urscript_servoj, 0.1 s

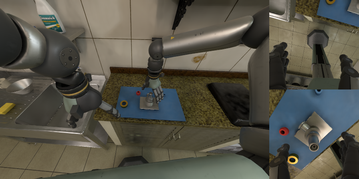R joints 121 27 -124 107 -67 22 -51, 507 -157 142, -2 -4 -100, -80 -60 4, 126, tips 0 -74 146, 23 74 146, 0 73 147, -23 74 147. L joints 148 36 -100 142 -63 47 -66, 292 115 302, 0 0 -100, 0 -100 0, 126, tips 0 76 145, 23 -74 147, 0 -74 147, -23 -74 147. Torso joints 888. Base. Camera 134 -8 609, 67 -7 -74, -10 -99 0
servoj([2.1153, 0.4668, -2.1570, 1.8723, -1.1678, 0.3768, -0.8874]) # right
rq_move(0) # right
set_thumb([0.000, -0.074, 0.146]) # right
set_index([0.023, 0.074, 0.146]) # right
set_middle([0.000, 0.073, 0.147]) # right
set_ring([-0.023, 0.074, 0.147]) # right
servoj([2.5901, 0.6212, -1.7523, 2.4815, -1.1035, 0.8258, -1.1533]) # left
rq_move(0) # left
set_thumb([0.000, 0.076, 0.145]) # left
set_index([0.023, -0.074, 0.147]) # left
set_middle([0.000, -0.074, 0.147]) # left
set_ring([-0.023, -0.074, 0.147]) # left
set_torso([0.888])
set_base([0.000, 0.000, 0.0000])

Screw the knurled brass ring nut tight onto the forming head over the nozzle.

servoj([2.1337, 0.4675, -2.1495, 1.8711, -1.1807, 0.3975, -0.8998]) # right
rq_move(12) # right
set_thumb([0.000, -0.069, 0.145]) # right
set_index([0.023, 0.066, 0.146]) # right
set_middle([0.000, 0.066, 0.147]) # right
set_ring([-0.023, 0.067, 0.147]) # right
set_base([0.000, 0.000, -0.0001])
